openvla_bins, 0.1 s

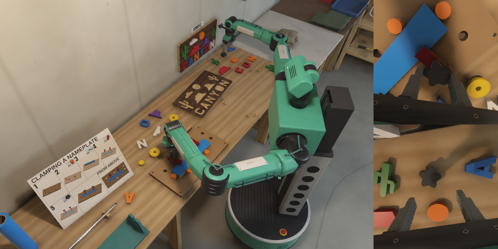R 305 -565 2257, -1 67 75, 60 -59 54, 70. L -66 156 1608, -1 66 75, -100 -6 4, 43. Base. Camera 1397, 0 -66 -75

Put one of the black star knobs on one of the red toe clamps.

128 128 128 128 128 128 161 128 128 128 128 156 159 77 128 128 128
